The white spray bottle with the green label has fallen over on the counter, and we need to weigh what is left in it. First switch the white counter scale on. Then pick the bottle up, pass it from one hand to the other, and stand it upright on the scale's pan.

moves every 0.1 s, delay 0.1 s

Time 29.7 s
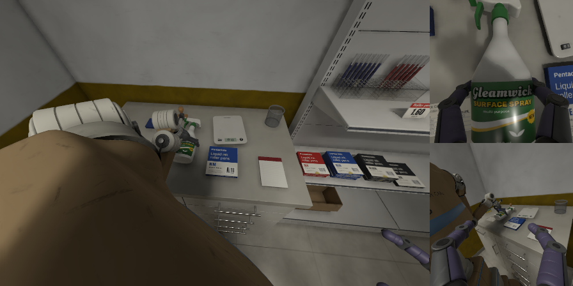C549 R569576254436507576574530560100t500441646i500557647e593589153 L467632366508592539599498484094t500557647i500446647e449612285

R499499500 L544477516512506498500
R497502504500500498500 L546479512513507495500
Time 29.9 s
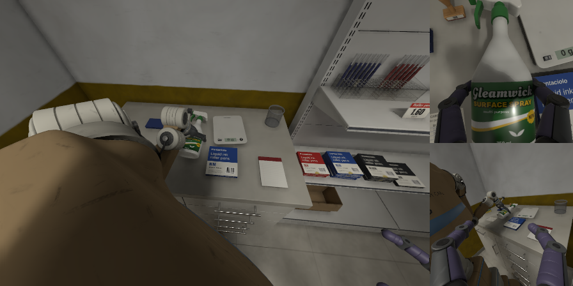C549 R569576254436507576574530560100t500441646i500557647e593589153 L476628370509588546598500480094t500557647i500446647e446611290

R495505509500500497500 L548478508514509492500
R494507512500499497500 L546479503514509490500
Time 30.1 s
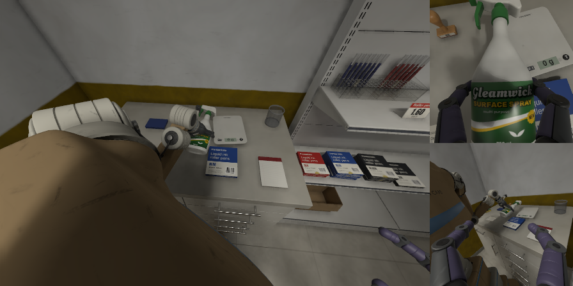C549 R568576256436508576575528560100t500441646i500557647e593590154 L486624373514583553597499475094t500557647i500446647e445611293

R493508514500499496500 L544480498514509489500
R493509516500500495500 L539482493513509489500
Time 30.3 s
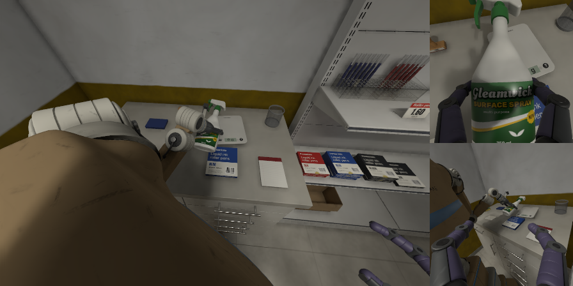C549 R567578259435509576575527561100t500441646i500557647e594590157 L496621374523576560595495469094t500557647i500446647e445611294

R492510517500500495500 L537482490513509488500e479495503
R492510516500500495500 L532485488512508488500e464486522
